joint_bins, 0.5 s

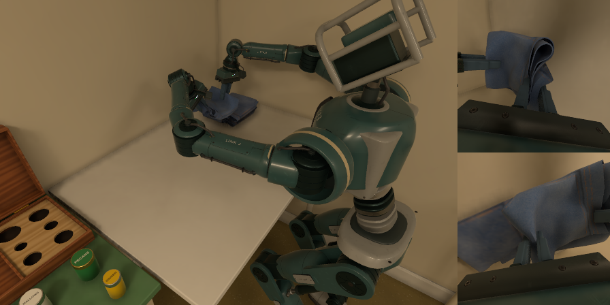R joints 103 14 -100 50 -72 82 -145, 630 -96 921, 12 18 -98, -1 98 18, 12. L joints 91 23 -82 61 -69 68 -143, 619 40 921, 14 -60 -78, 1 79 -61, 17. Torso joints 263. Base. Camera -158 724 1465, 54 -59 -60, -73 -68 1

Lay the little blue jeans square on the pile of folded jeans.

127 138 124 104 121 137 89 18 132 85 122 93 121 115 138 22 128 128 128 128
